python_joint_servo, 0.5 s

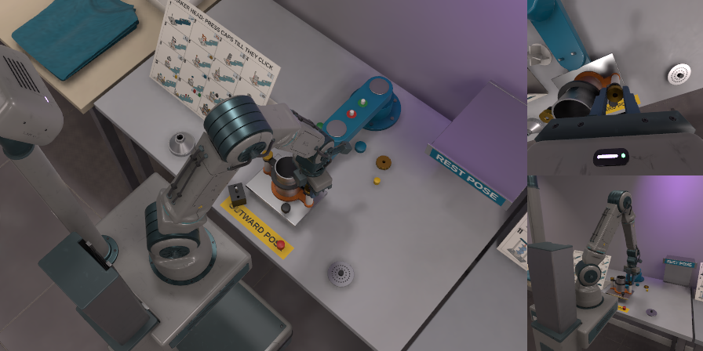R joints 39 21 23 132 -17 29 15, 404 -113 146, 0 0 -100, -29 -96 0, 27. Torso joints 565. Base. Camera -160 -522 1555, 32 33 -89, 68 -73 -3
arm.servo_j([0.675, 0.371, 0.403, 2.305, -0.290, 0.512, 0.256])
arm.gripper.move(0.027)
torso.move(0.565)
base.move(0.000, 0.000, 0.000)

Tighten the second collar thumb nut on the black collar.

arm.servo_j([0.423, 0.347, 0.121, 2.303, -0.088, 0.500, 1.104])
arm.gripper.move(0.019)
base.move(0.000, 0.000, -0.001)
